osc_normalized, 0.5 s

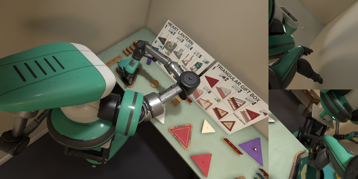R 345 -158 131, -2 1 -100, -92 38 2, 12, tips 19 28 106, 18 67 108, 6 45 71, -10 42 63, -22 40 57. L 223 304 240, 53 65 54, 3 62 -78, 96, tips 15 12 123, 21 -106 124, 4 -106 125, -13 -107 122, -28 -104 102. Base. Camera -99 -195 945, 40 0 -92, 22 -97 10

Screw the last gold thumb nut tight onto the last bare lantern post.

[0.000, 0.000, 0.000, 0.000, 0.000, 0.000, 0.94, -0.059, 0.048, -0.002, 0.056, -0.056, -0.007, 0.000, 0.000, 0.000, 0.000, 0.000, 0.000, 0.000, 0.000, 0.000, 0.000, 0.000, 0.000, 0.000, 0.000, 0.000, -1.00, 0.000, 0.000, 0.000, 0.000, 0.000, 0.000, 0.000, 0.000, 0.000, 0.000, 0.000, 0.000, 0.000, 0.000, 0.000, 0.000, 0.000, 0.000]
